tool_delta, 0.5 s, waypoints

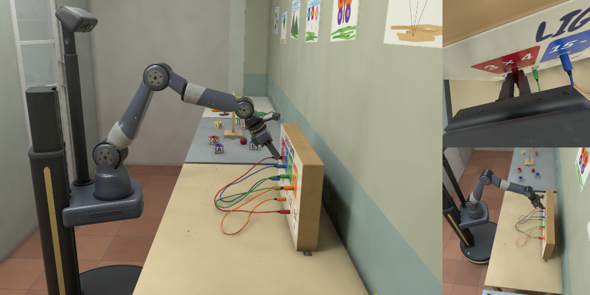R 216 449 1404, 57 82 -1, -3 0 -100, 12. Base. Camera 612, 0 29 96, 100 -1 0

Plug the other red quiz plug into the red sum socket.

R510500506500502500488 B500500500
